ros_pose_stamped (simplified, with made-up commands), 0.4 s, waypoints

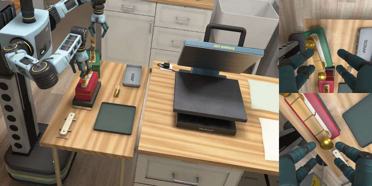R 348 -109 217, 0 0 -100, 82 -57 0, 36, tips 19 -26 131, 19 27 131, -19 26 131, -19 -26 131. L 353 269 254, 0 0 -100, 100 0 0, 44, tips 19 30 131, 19 -30 131, -19 -30 131, -19 30 131. Base. Camera 736 -1334 1090, -4 79 -61, 99 12 9
right_pose: {position: {x: 0.3480, y: -0.1089, z: 0.2172}, orientation: {x: 0.887, y: 0.462, z: -0.001, w: 0.000}}
right_gripper: {position: 0.0361}
right_thumb: {thumb_x: 0.0188, thumb_y: -0.0257, thumb_z: 0.1308}
right_index: {index_x: 0.0186, index_y: 0.0266, index_z: 0.1311}
right_middle: {middle_x: -0.0186, middle_y: 0.0257, middle_z: 0.1308}
right_ring: {ring_x: -0.0186, ring_y: -0.0257, ring_z: 0.1308}
left_pose: {position: {x: 0.3527, y: 0.2693, z: 0.2539}, orientation: {x: 0.708, y: 0.707, z: -0.001, w: 0.000}}
left_gripper: {position: 0.0437}
left_thumb: {thumb_x: 0.0186, thumb_y: 0.0301, thumb_z: 0.1310}
left_index: {index_x: 0.0186, index_y: -0.0298, index_z: 0.1314}
left_middle: {middle_x: -0.0186, middle_y: -0.0298, middle_z: 0.1314}
left_ring: {ring_x: -0.0186, ring_y: 0.0301, ring_z: 0.1314}
base: {forward: 0.0000, left: 0.0000, turn_left: 0.000}

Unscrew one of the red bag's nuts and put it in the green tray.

right_pose: {position: {x: 0.3398, y: -0.0918, z: 0.2172}, orientation: {x: 0.998, y: -0.061, z: -0.002, w: 0.001}}
right_gripper: {position: 0.0363}
right_thumb: {thumb_x: 0.0188, thumb_y: -0.0256, thumb_z: 0.1308}
right_index: {index_x: 0.0186, index_y: 0.0270, index_z: 0.1310}
right_middle: {middle_x: -0.0186, middle_y: 0.0258, middle_z: 0.1307}
right_ring: {ring_x: -0.0186, ring_y: -0.0258, ring_z: 0.1307}
left_pose: {position: {x: 0.3526, y: 0.2694, z: 0.2540}, orientation: {x: 0.708, y: 0.707, z: -0.001, w: 0.000}}
left_gripper: {position: 0.0438}
left_thumb: {thumb_x: 0.0186, thumb_y: 0.0305, thumb_z: 0.1315}
left_index: {index_x: 0.0186, index_y: -0.0297, index_z: 0.1314}
left_middle: {middle_x: -0.0186, middle_y: -0.0297, middle_z: 0.1314}
left_ring: {ring_x: -0.0186, ring_y: 0.0310, ring_z: 0.1315}
base: {forward: -0.0001, left: 0.0000, turn_left: 0.000}
